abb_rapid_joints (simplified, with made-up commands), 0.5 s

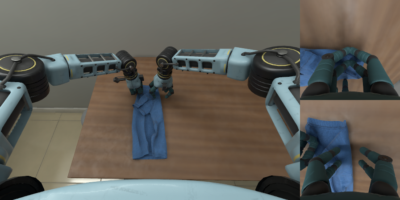R joints 86 16 -110 73 -85 66 -35, 521 -53 43, 0 6 -100, 2 -100 -6, 44, tips 18 -30 131, 19 30 131, -19 30 131, -19 -30 131. L joints 83 19 -110 70 -89 56 53, 552 62 24, 10 -15 -98, 99 2 10, 0, tips 18 5 130, 19 -5 131, -19 -5 131, -19 4 131. Torso joints 737. Base. Head 0 57. Camera 125 0 603, 54 0 -84, 0 -100 0
T_ROB_R: MoveAbsJ [85.9,16.1,-110.4,72.6,-85.2,65.5,-35.3], v10, fine, tool0;
T_ROB_R: g_MoveTo 44.1;
T_ROB_R: Set_thumb [18.4,-30.1,130.9];
T_ROB_R: Set_index [18.6,30.1,130.7];
T_ROB_R: Set_middle [-18.6,30.0,130.7];
T_ROB_R: Set_ring [-18.6,-30.0,130.7];
T_ROB_L: MoveAbsJ [82.6,18.9,-109.7,70.4,-88.9,56.5,53.2], v10, fine, tool0;
T_ROB_L: g_MoveTo 0.0;
T_ROB_L: Set_thumb [18.5,4.6,129.9];
T_ROB_L: Set_index [18.6,-4.6,131.0];
T_ROB_L: Set_middle [-18.6,-4.8,131.1];
T_ROB_L: Set_ring [-18.6,4.4,131.1];
Set_torso [736.7];
Set_base [0.0,0.0,0.0];
Set_head [-0.1,57.4];

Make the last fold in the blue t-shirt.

T_ROB_R: MoveAbsJ [84.6,15.4,-110.9,71.6,-85.8,64.4,-35.3], v20, fine, tool0;
T_ROB_R: g_MoveTo 44.4;
T_ROB_R: Set_thumb [18.4,-30.2,131.0];
T_ROB_R: Set_index [18.6,30.5,130.7];
T_ROB_R: Set_middle [-18.6,30.3,130.7];
T_ROB_R: Set_ring [-18.6,-30.3,130.8];
T_ROB_L: Set_thumb [18.5,-20.3,113.9];
T_ROB_L: Set_index [18.6,32.8,100.2];
T_ROB_L: Set_middle [-18.6,33.1,100.4];
T_ROB_L: Set_ring [-18.6,-33.7,99.6];
